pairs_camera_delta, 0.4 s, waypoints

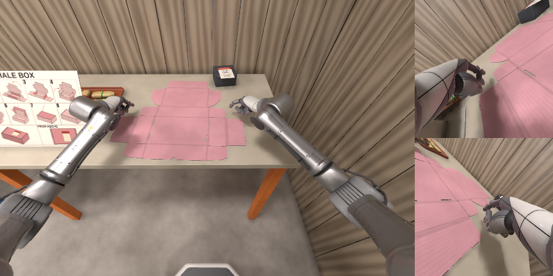R 154 -98 833, -13 45 88, -45 -82 35, 0, tips 27 86 102, 31 119 131, 6 44 70, -11 41 64. L -373 -102 836, 2 43 90, -7 90 -43, 0, tips 27 -85 103, 30 -114 134, 5 -44 70, -11 -40 63. Base. Head 0 49. Camera 1390, 0 -66 -76

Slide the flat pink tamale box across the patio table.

R: position x=+0 y=+16 z=+18 rotation rx=+0.2 ry=+0.1 rz=+0.0 thumb thumb_x=+0 thumb_y=+0 thumb_z=+0 index index_x=+0 index_y=+0 index_z=+0 middle middle_x=+0 middle_y=+0 middle_z=-1 ring ring_x=+0 ring_y=+0 ring_z=+0 | L: position x=+0 y=+16 z=+19 rotation rx=+0.2 ry=-0.1 rz=+0.0 thumb thumb_x=+0 thumb_y=-1 thumb_z=+0 index index_x=+1 index_y=-4 index_z=-2 middle middle_x=+0 middle_y=+1 middle_z=+0 ring ring_x=+0 ring_y=+0 ring_z=+0 | base forward=+0 left=+0 turn_left=+0.0
